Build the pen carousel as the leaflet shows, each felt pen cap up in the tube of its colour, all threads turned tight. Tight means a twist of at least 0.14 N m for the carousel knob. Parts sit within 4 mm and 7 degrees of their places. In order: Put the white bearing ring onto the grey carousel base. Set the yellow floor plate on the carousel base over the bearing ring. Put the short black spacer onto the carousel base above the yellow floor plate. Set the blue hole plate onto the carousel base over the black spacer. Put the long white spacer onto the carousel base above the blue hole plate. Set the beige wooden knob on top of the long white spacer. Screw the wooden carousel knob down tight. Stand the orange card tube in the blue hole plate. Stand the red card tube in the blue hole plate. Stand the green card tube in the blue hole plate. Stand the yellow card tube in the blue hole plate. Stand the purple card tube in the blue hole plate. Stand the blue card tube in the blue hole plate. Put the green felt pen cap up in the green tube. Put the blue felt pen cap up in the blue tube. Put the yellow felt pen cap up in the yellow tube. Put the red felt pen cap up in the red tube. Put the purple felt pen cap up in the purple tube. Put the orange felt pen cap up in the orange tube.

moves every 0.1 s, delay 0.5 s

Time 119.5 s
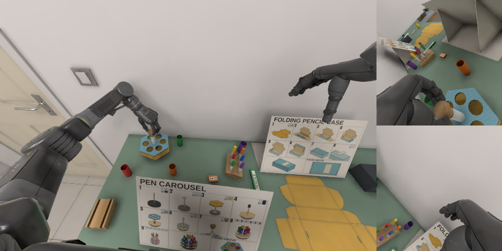C547 R585561327500600500481500598096t515488623i521606624m504606625r487607622l472604602e636555256 L453633364501600500406500533026t515474624i524433625m506433625r490457556l478458551e404585303 E505546

L500499498500452499500m500497500r500502502l500501502
L501499499500453499500t499502500i500499500r500501504l500501503
L501499499500452499500r500502507l501502506
L500499499500451500500i500499500l501501503
L500499499500448500500r500500503l501502503
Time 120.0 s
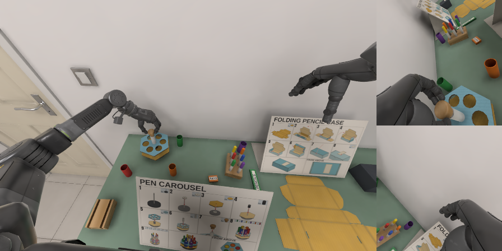C547 R585561327500600500481500598096t515488623i521606624m504606625r487607622l472604602e636555256 L453632364499600500407499463034t516477624i524429625m506429625r490457556l478458551e390585290 E505546

L500498501500445500500r500500502l501501503
L500499501500440500500r500501503
L499499501500439500500l500500502
L500499500500440501500
L499499499500445501500l500500501
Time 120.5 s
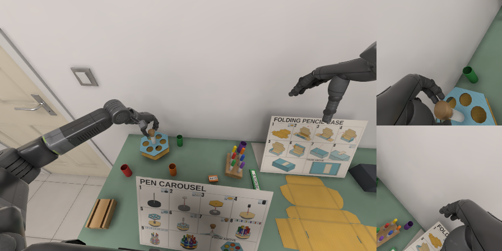C547 R585562327500600500481500598096t515488623i521606624m504606625r487607622l472604602e636555256 L453633364500600499462500408038t516480624i524427625m506427625r490459563l478460556e388587287 E505546

L500499499499454501500
L499499498499466501500
L499500498499482501500
hold
L498499499
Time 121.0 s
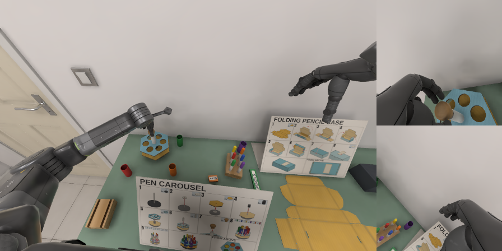C547 R585562327500600500481500598096t515488623i521606624m504606625r487607622l472604602e636555256 L453632364501600500556500417038t516480624i524427625m506427625r490460566l479461559e406597297 E505546

hold
Lt499499500i500501500m500501500
L499500499500503500500t499493500i500506500m500507500
L500500499500507500500t500488500i500511500m500512500
L499500498500515500500t500489500i500511500m500512500
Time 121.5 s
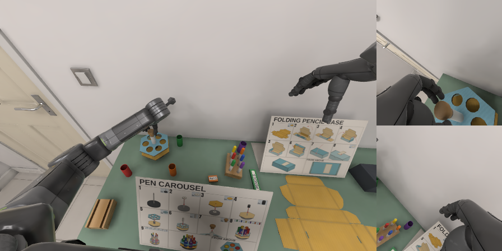C547 R584562327500600500481500598096t515488623i521606624m504606625r487607622l472604602e635555256 L453632364500600500583500445038t516480624i524427625m506427625r490460566l479461560e414600301 E505546

L499500499500524500500t500498499i499499500m500500499e477493491
L499501499500536499500t501490497i499500499m500503497r500499498l500499498
L499502499500546499500t501483494i498505498m500506496r500500497l501500497
L498501499500555500500t501481495i499507498m500508497r500500497l501500497
L499500499500561500500t501480495i499509498m500510497r500500497l501499497
